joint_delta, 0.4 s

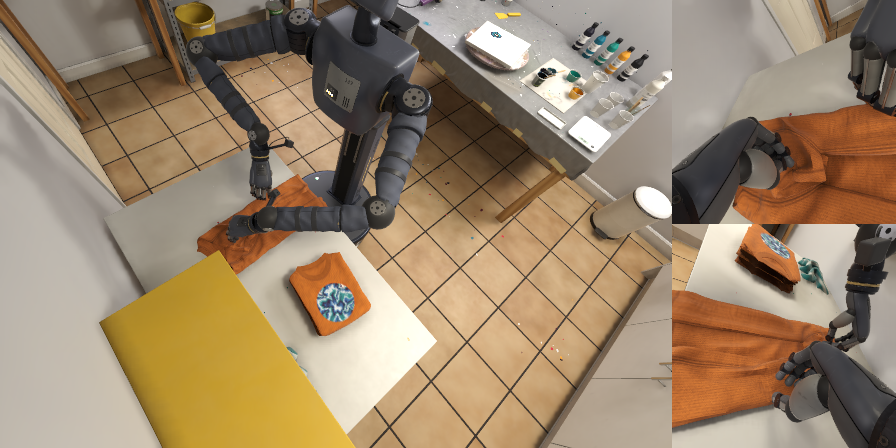R joints 76 39 -111 120 31 -45 57, 420 -45 45, 0 0 -100, 67 75 0, 17, tips 15 33 124, 22 65 126, 3 64 126, -13 67 122, -29 67 110. L joints 71 26 -93 77 84 -39 -14, 589 27 46, 0 0 -100, -47 88 0, 0, tips 14 -57 115, 21 -46 120, 4 -55 123, -13 -67 122, -29 -68 110. Torso joints 705. Base. Camera 803 461 1040, -42 -21 -89, -65 74 13

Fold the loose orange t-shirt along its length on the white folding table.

R522495522475547482511518t500489500i499507499m501508500r501505499l501507499 L516506505492479492559534t499535508i502474507m500487502r500495499l502494499 B500500500
